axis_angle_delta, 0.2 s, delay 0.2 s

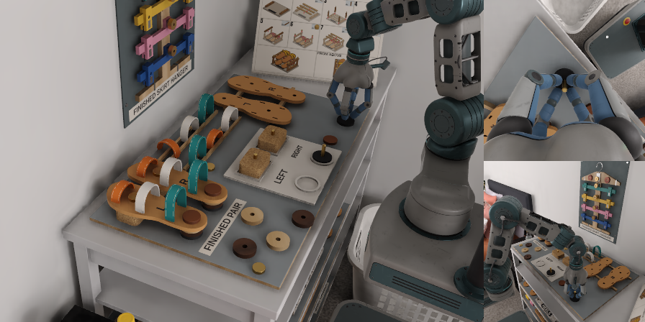R 381 -328 47, 0 0 -100, -8 100 0, 18, tips 0 -19 157, 19 0 158, 0 18 158, -20 0 157. Base. Camera 37 1078 876, 34 -73 -59, -88 -47 6

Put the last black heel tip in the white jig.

position: 0.0 0.0 0.0; gripper: 0.0; thumb: 0.0 0.7 -0.1; index: -0.9 0.0 -0.2; middle: 0.0 -0.8 -0.2; ring: 0.9 0.0 -0.2
base: 0.0 0.0 0.0
